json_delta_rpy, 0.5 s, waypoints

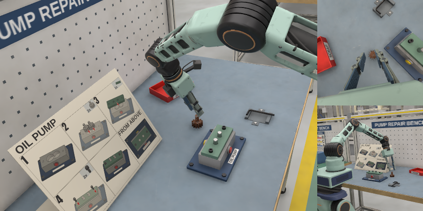R 571 -151 80, -19 -37 -91, -87 48 -1, 36. Base. Camera 194 620 702, 47 -68 -57, -86 -50 -11

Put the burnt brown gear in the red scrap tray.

{"arm": {"position": {"x": -3.3, "y": 5.5, "z": -1.9}, "rotation": {"roll": 0.1, "pitch": 0.2, "yaw": -0.1}}, "base": {"forward": 0.0, "left": -0.2, "turn_left": 0.0}}
